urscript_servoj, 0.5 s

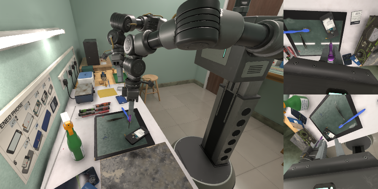R joints 100 0 -98 50 -73 27 -23, 645 8 267, -2 38 -93, -23 -90 -36, 26. L joints 100 12 -114 80 -73 5 154, 609 155 167, 11 9 -99, 5 99 9, 15. Torso joints 740. Camera 636 651 521, -14 -87 -48, -99 16 0
servoj([1.7378, 0.0075, -1.7066, 0.8646, -1.2674, 0.4701, -0.3935]) # right
rq_move(195) # right
servoj([1.7423, 0.2138, -1.9812, 1.3931, -1.2669, 0.0908, 2.6944]) # left
rq_move(220) # left
set_torso([0.740])

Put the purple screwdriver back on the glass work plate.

servoj([1.7327, -0.0690, -1.8593, 0.7362, -1.1910, 0.6314, -0.3454]) # right
servoj([1.9667, 0.0959, -2.0911, 1.7960, -1.2411, -0.1185, 2.6553]) # left
rq_move(254) # left
set_torso([0.739])
